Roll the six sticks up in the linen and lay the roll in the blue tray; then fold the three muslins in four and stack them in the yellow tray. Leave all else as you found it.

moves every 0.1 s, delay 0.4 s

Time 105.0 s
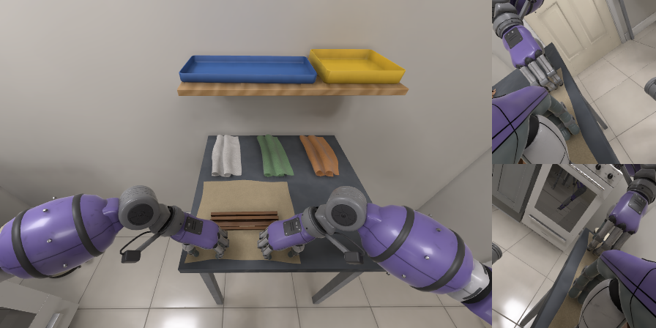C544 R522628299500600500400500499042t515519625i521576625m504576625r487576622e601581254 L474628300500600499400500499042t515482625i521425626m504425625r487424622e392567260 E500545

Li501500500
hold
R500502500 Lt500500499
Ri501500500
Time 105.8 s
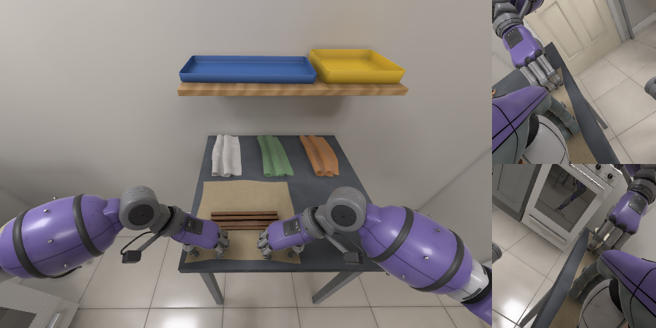C544 R524630300500600500400500499042t515518625i521575625m504576625r487576622e603583255 L476630300500600500400500498042t515482624i521425626m504425625r487424622e394569259 E500545

Rt500501500r500497500 L500502500t500498501i500501500m500502500r500503500
R499502500t500509499i499496500m500498500r500494500 L501502500t500494500i500504500r500507500
R498502500t501518497i499491499m500495499 Lt501483497i499510498m500505499
R498502500t502527493i499485497m500492498 L502502500t502472492i499516496m500508498r500505500
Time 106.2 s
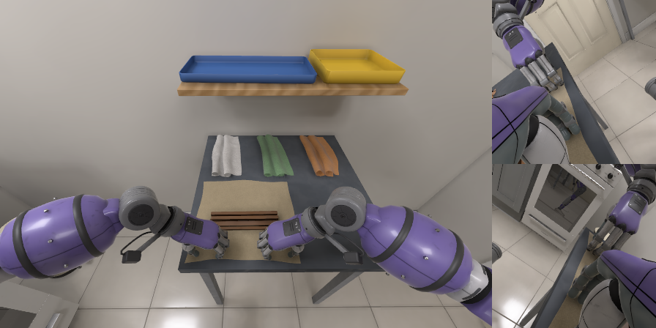C544 R524630300500600500400500499042t515518624i521575625m504576625r487576622e603583255 L476630300501600500400501498042t515482624i521425625m504425625r487424622e394569259 E500545

R499502500t503526491i500482496m500490498r500497500 L502502500t503472491i499518496m500509498r500504500
R499501500t502516494m500492498r500495500 L502501500t502484494m500508498r500505500
R498500500t500502500i500495499m500495500r500494500 L502500499t500495499i500506499m500506499r500506500
R497500500t498478508i500509503m500503502r500499500 L503500500t498521507i501491503m500497502r500499500
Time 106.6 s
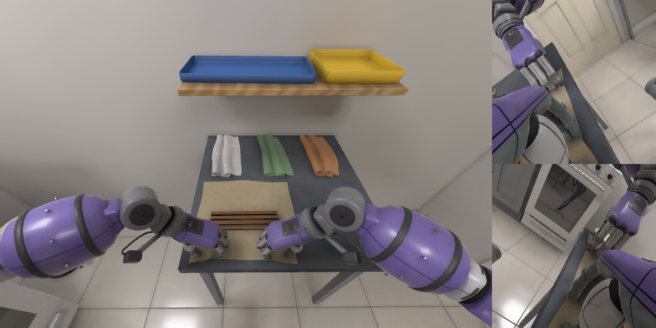C544 R523630300500600500400500499031t515527623i521572625m504573625r487571622e603584255 L477630300500600500400500498033t515475624i521428625m504427625r488429622e394570260 E500545

R497500500t498481507i500507503m500502503r500499500 L503500500t498518507i501493503m500497503r500499500
R498500500r500501500 L502500500i501493502m500498502
R498501500t499498501i500501501m500498501r500498500 L502501500t499502501i500498501m500502501r500503500
R498501500t500505500m499500500r500495500 L502501500t500496500i500500501m499500500r500506500
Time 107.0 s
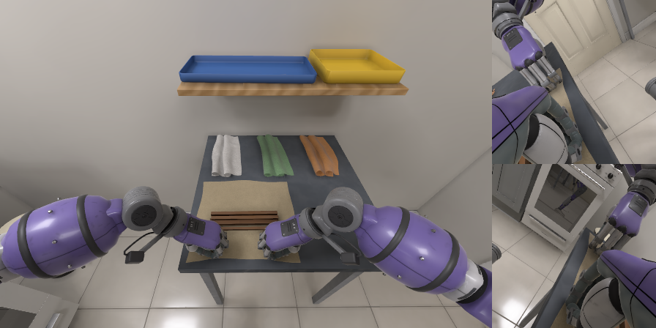C544 R520628299500600500400500499000t517547618i521558623m504563623r487565622e600582255 L476629300500600500400500499000t517454618i520443623m504438623r488436622e392568260 E500545

R497502500t501514497i500495499m500498499 L502501500t501487497i500506499m500502499
R497502500t502524491i500489496m500495497r500496500 L502501500t502477492i499512496m500505498r500504500
R498501500t503526489i500486495m501492497r500497500 L502501500t503474488i499515494m501508497
R498500500 L502501500t502482491r500502500
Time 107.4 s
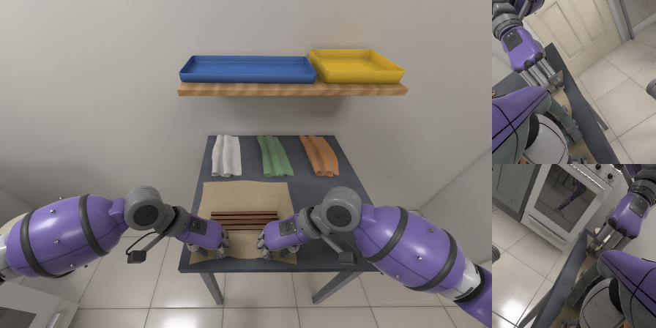C544 R521630300500600500400500499016t515531624i521562625m504563625r487564622e602584256 L479630300500600500400500498016t515469624i521437625m504437625r487436622e395570260 E500545

R498500500t502513493i499489496m500496499r500498500 L503500500t499511505i501497502m500498502r500502500
R497500500t499486506i499505502m499505503r500499500 Li501499502m499499503
Rt499490506i499500502m499501503r500495500 L502500500t500507505r500505500
R498501500t500493504m500499502r500495500 L503501500t500499502i500502501m500503501r500505500
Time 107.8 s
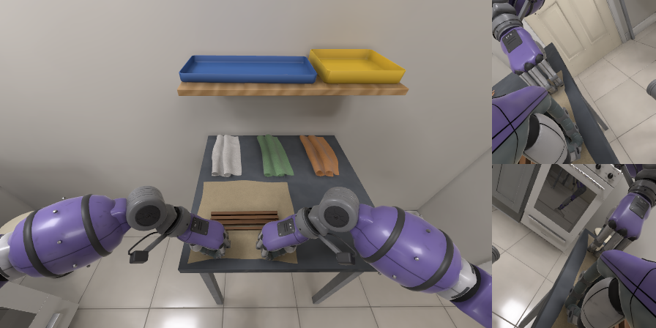C544 R519628299500600500400500499000t516549619i521557623m505557622r487559622e599583255 L478628300500600499400500499000t515451619i520444623m504443622r487441622e394569261 E500545

R498501500t500502501i500498501m500496501r500495500 Li500503501m500504501r500506500
Rt500504500i500496500m500495500r500495500 Lt500494500i500504500m500505500r500506500
Ri500496500m500495500r500495500 Lt500494500i500506500m500506500r500506500
Rt500504500i500495500m500495500r500495500 Lt500494499i500506499m500506499
